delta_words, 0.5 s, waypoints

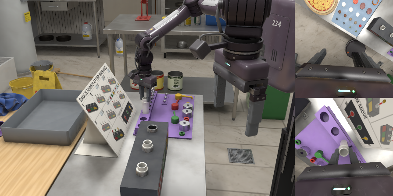R -23 680 1397, 0 100 0, -77 0 63, 30. L 164 304 547, 0 100 0, -29 0 96, 110. Base. Camera 1601, -1 44 90, 100 2 0

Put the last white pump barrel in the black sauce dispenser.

R right 2 up 86 near 13 close 6 L right 0 tipaway 0 B500500500
